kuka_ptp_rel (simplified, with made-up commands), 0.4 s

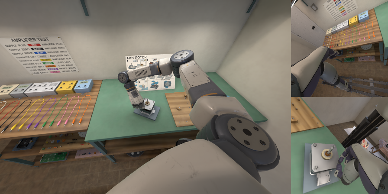R joints 90 39 -113 82 117 -98 -133, 467 -263 81, -3 -10 -99, -100 9 2, 0, tips 18 35 106, 19 56 108, 7 44 68, -10 40 61, -21 40 55. L joints 91 96 -52 126 94 -89 31, 381 400 386, 0 0 -100, -100 0 0, 96, tips 15 12 123, 21 -106 124, 4 -106 125, -13 -107 122, -28 -104 102. Torso joints 700. Base. Camera 115 -47 612, 55 -40 -73, -59 -81 0

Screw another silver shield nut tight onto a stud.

R: PTP_REL {A1 0.94, A2 13.45, A3 0.70, A4 8.55, A5 5.88, A6 23.99, A7 35.59}
R: GRIP(0.5)
R: SET_middle({middle_x 0.0, middle_y 0.1, middle_z -2.8})
R: SET_ring({ring_x 0.1, ring_y 1.0, ring_z -2.4})
R: SET_little({little_x -0.7, little_y -0.1, little_z -2.1})
